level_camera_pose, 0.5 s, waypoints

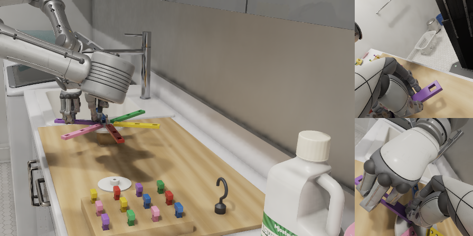R -255 446 1407, 3 100 3, 9 -3 100, 0, tips 18 46 134, 26 54 135, 7 52 134, -11 46 60. L -342 457 1414, 5 100 -4, 11 3 99, 17, tips 15 -29 135, 26 -62 135, 7 -63 135, -11 -47 60. Base. Camera 541, 1 30 95, 100 -4 0
R436611602503600503509497600000t500500500i500500500m500500500r500500500 L415614604505600496511503599017t500500500i500500500m500500500r500500500 B500500500

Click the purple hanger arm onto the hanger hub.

R436603602503600503509497600000t501512495i498494498m499497498 L415613604502600497511503599002t500483495i498508497m500507496
